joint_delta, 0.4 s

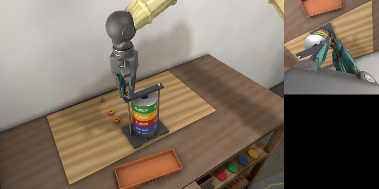R joints 141 33 37 104 128 67 -48, 722 -203 274, 0 0 -100, 100 1 0, 17. Torso joints 595. Base. Camera 552 348 748, 16 -74 -65, -98 -18 -3

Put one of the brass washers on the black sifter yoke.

R497499499500498497501492 B500500500
